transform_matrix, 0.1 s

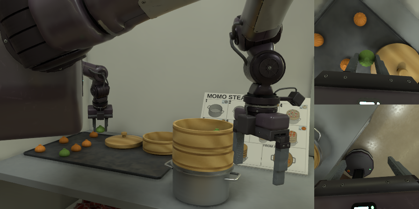R 473 -176 182, 0 0 -100, 0 -100 0, 110. L 317 709 79, 6 36 -93, 99 -16 1, 41. Base. Camera 61 -628 400, 37 92 -15, 93 -38 1
right matrix: 1.000 0.000 -0.003 0.473 0.000 -1.000 -0.001 -0.176 -0.003 0.001 -1.000 0.182; gripper: 0.110
left matrix: 0.143 0.988 0.061 0.317 0.921 -0.155 0.357 0.709 0.362 0.005 -0.932 0.079; gripper: 0.041
base: 0.000 0.000 0.000

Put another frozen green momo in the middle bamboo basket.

right matrix: 1.000 0.000 -0.001 0.473 0.000 -1.000 0.001 -0.176 -0.001 -0.001 -1.000 0.182
left matrix: 0.154 0.986 0.057 0.334 0.922 -0.164 0.350 0.659 0.355 -0.001 -0.935 0.078; gripper: 0.032
